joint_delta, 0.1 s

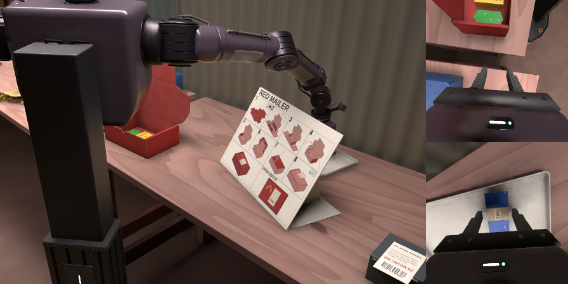R joints 76 57 -122 37 -47 20 -36, 483 -663 31, 9 -14 -99, -86 -52 0, 67. L joints 96 22 -134 44 -66 53 -8, 600 259 151, -19 -28 -94, -83 56 0, 44. Torso joints 856. Base. Camera -887 -420 724, 89 10 -45, 12 -99 1

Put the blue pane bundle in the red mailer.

R477487503479516509506500 L501501501501500499500500 B500500500
